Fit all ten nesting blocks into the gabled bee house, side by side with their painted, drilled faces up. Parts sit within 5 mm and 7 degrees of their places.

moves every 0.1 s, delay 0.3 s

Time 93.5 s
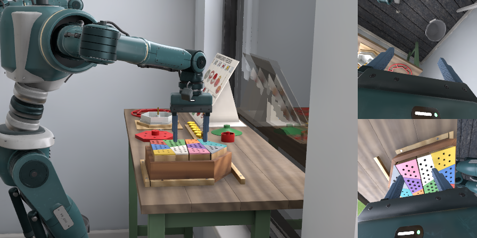C511 R507586613500600500400500492075e455519563 L392551821501600500450500586110e322503793

R483454497499500501500
R494462499
R499473500
R500487500
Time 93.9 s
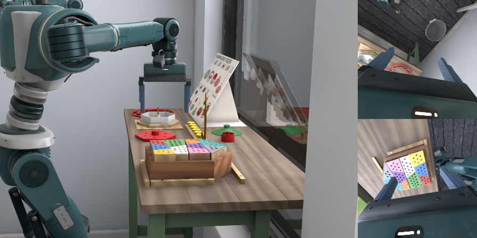C511 R491565611501600500400501493110e438518558 L392551821501600500450500586110e322503793

R500498500e500497500
R500503500e498495500
R500504500
R500503500
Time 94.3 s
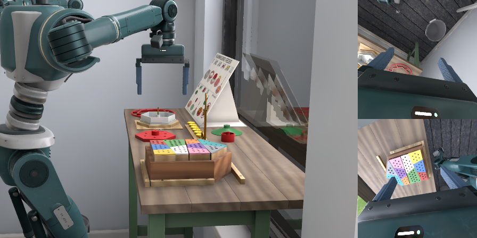C511 R490555611500600500400500492110e439518558 L392551821501600500450500586110e322503793

hold
hold
hold
hold
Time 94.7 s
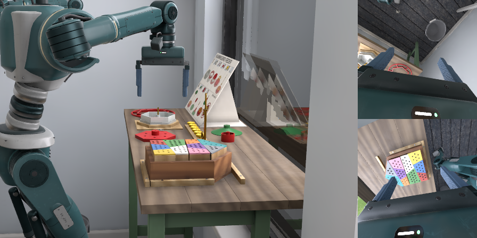C511 R490556611500600500400500493110e439517558 L392551821501600500450500586110e322503793

hold
hold
hold
hold
